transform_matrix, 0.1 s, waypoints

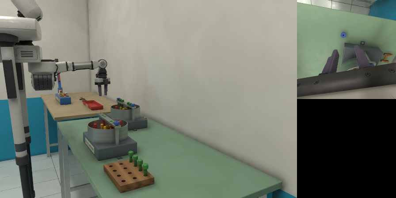R 620 388 1019, 1 1 -100, 87 50 1, 41. Base. Camera 314 -1375 1290, 35 92 -17, 94 -35 1
matrix: -0.497 0.868 0.005 0.620 0.868 0.497 0.005 0.388 0.002 0.007 -1.000 1.019; gripper: 0.041
base: 0.000 0.000 0.000

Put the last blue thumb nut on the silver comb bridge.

matrix: -0.485 0.875 0.009 0.621 0.875 0.485 -0.002 0.389 -0.006 0.007 -1.000 1.017
base: -0.010 -0.011 0.000
